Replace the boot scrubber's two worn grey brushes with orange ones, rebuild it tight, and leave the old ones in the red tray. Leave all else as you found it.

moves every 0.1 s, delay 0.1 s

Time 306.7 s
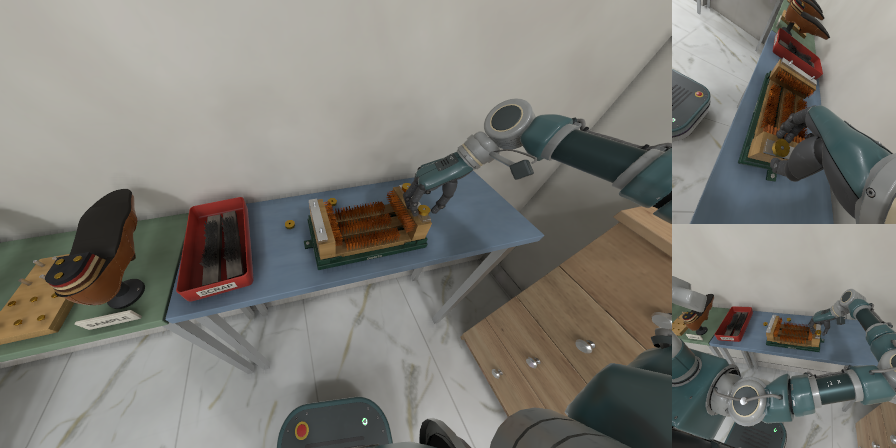C548 R552593347500600500400500490032t515523625i524570626m506570625r490540566l479539559e611542278

R499499499500457500500
R499499499500476500500
hold
hold
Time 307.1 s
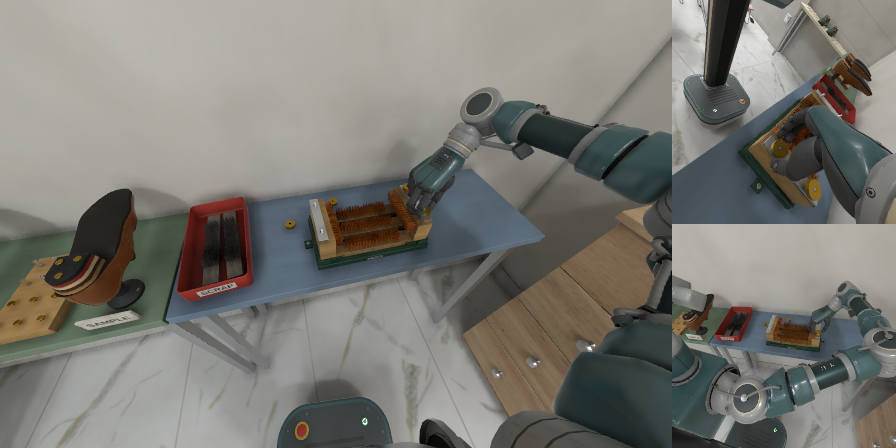C548 R552593346499600500417499444032t515523625i524570626m506570625r490540566l479539559e603539290

hold
R499499500501501499500t500507500i500494500m500496501
hold
R499499499501503500500m500495500
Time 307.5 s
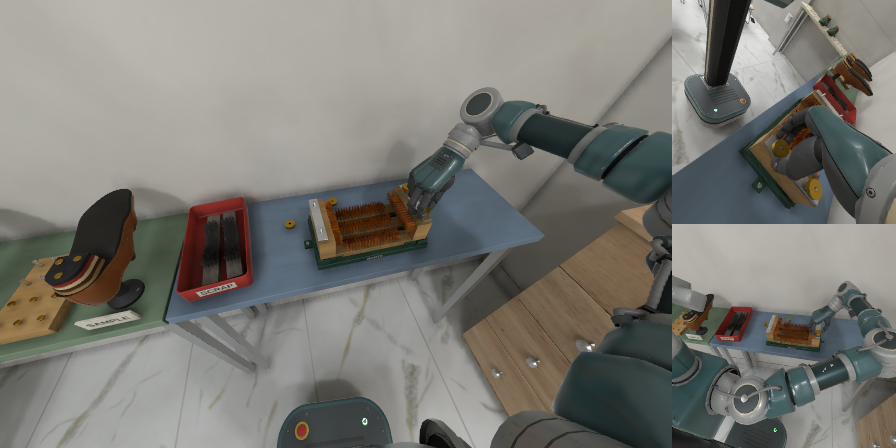C548 R552593347500600501417500445027t515526625i524567626m506568626r490540566l479539559e602539290

R499499498500507500500t500505498i499498499m500499499
R499499498500518500500t501514496i499494498m500496498r500501498l500500498
R499499499500530500500t503521493i498491497m500492496r500500497
R499498498501541500500t504523493i498490497m500491497r500500497l501500497e522503469
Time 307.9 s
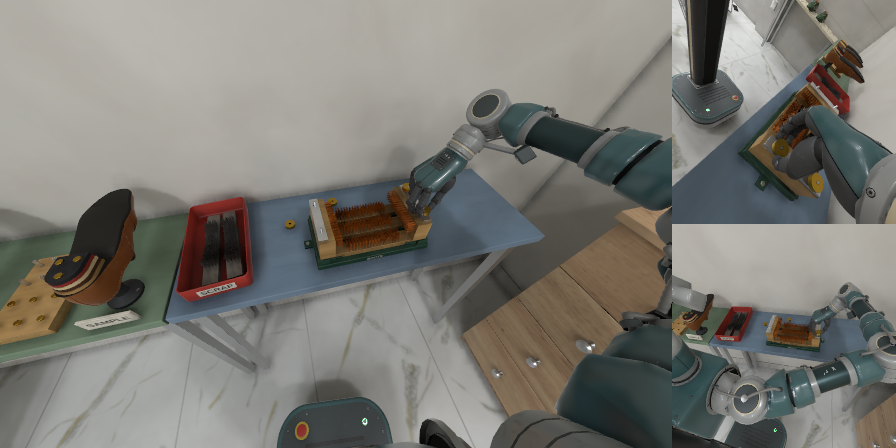C548 R552593347500600501408500460023t514528624i524565625m506566625r490541565l479540558e605540287

R499498498501547500500t504523493i498489497m500490497r500500497
R498498498500550500500r500500497l501500498
R498498499500550500500i499488496r500500497l500500498
R498498499500548500500t504521493m499491496r500500497l500500498e514503470
